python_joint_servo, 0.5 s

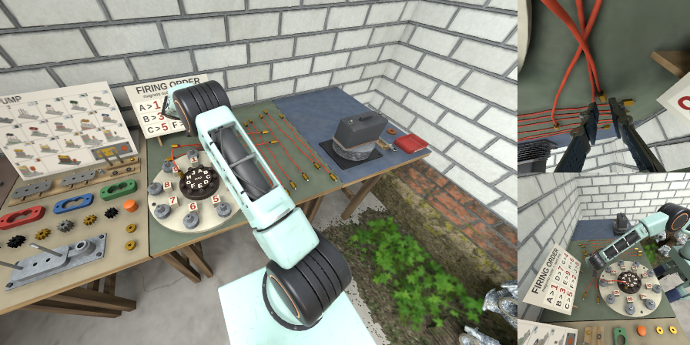R joints -14 59 0 62 -52 67 -69, 717 -39 46, 22 -69 -69, 95 30 0, 22. Torso joints 308. Base. Camera -9 105 591, 60 -25 -76, -38 -92 0
arm.servo_j([-0.242, 1.032, 0.001, 1.076, -0.905, 1.169, -1.202])
arm.gripper.move(0.022)
torso.move(0.308)
base.move(0.000, 0.000, 0.000)

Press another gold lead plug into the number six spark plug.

arm.servo_j([-0.236, 1.044, -0.003, 1.076, -0.909, 1.153, -1.197])
